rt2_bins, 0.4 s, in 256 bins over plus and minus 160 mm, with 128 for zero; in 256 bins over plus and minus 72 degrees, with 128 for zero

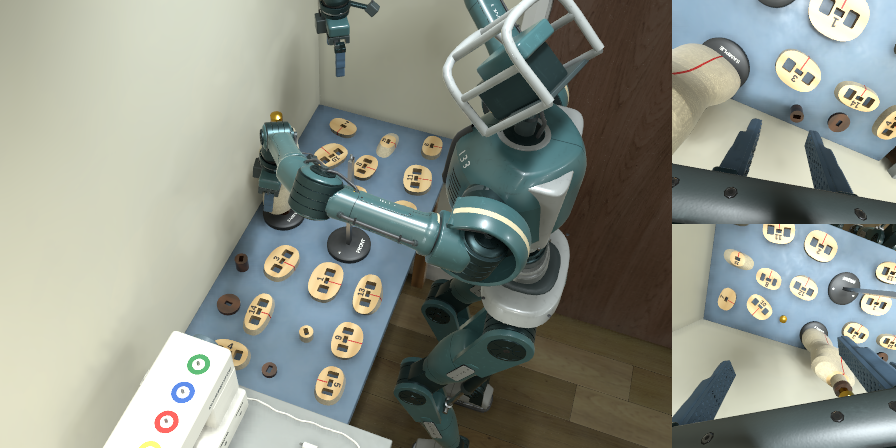R 499 -243 452, -1 -1 -100, -51 86 -1, 110. L 553 50 234, 13 3 -99, -21 98 0, 48. Base. Camera 10 1082 1567, 22 -59 -78, -94 -35 0

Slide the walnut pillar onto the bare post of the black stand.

0 128 128 128 128 128 128 0 158 155 64 129 124 135 145 128 128 128
